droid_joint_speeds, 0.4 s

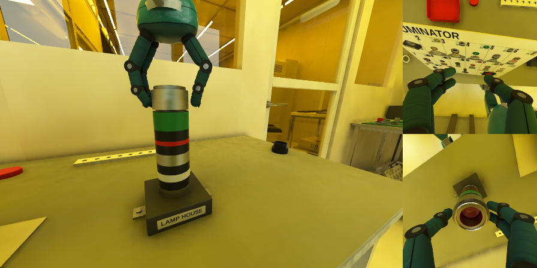R joints 125 57 -87 107 114 -85 10, 427 -87 207, 0 0 -100, 44 90 0, 62, tips 0 -40 146, 12 38 146, -12 38 147. L joints 125 106 -73 125 -66 98 -41, 359 330 305, 24 0 -97, 0 -100 0, 51, tips 0 35 145, 12 -33 146, -12 -34 146. Torso joints 452. Base. Camera 191 -38 197, 89 -39 -22, -40 -91 0

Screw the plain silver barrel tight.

[-0.16, -0.01, 0.23, 0.00, -0.08, -0.14, -2.02, 0.51, 0.000, 0.000, 0.000, 0.000, 0.000, 0.000, 0.000, 0.000, 0.000, 0.01, 0.00, 0.01, 0.00, 0.01, 0.01, 0.00, 0.59, 0.000, 0.000, 0.000, 0.000, 0.000, 0.000, 0.000, 0.000, 0.000, -0.003, 0.000, 0.000, 0.000]
